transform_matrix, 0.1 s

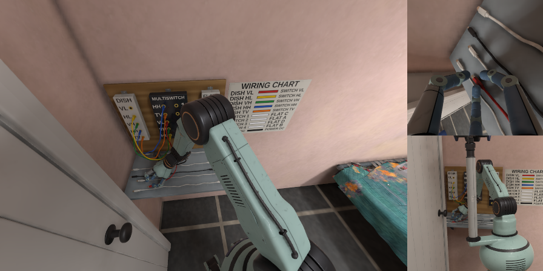R 489 275 874, 11 70 -71, -10 -70 -71, 25, tips 0 -19 147, 16 9 147, -19 14 147. Base. Head -25 43. Camera 46 175 1544, 66 -31 -69, -42 -91 0
matrix: 0.990 -0.096 0.106 0.489 -0.143 -0.701 0.698 0.275 0.007 -0.706 -0.708 0.874; gripper: 0.025; thumb: 0.000 -0.019 0.147; index: 0.016 0.009 0.147; middle: -0.019 0.014 0.147
base: 0.000 0.000 0.000
head: -0.434 0.759

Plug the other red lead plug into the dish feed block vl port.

matrix: 0.989 -0.100 0.105 0.490 -0.145 -0.694 0.705 0.273 0.002 -0.713 -0.701 0.873; gripper: 0.031; thumb: 0.000 -0.020 0.147; index: 0.018 0.010 0.147; middle: -0.023 0.018 0.147
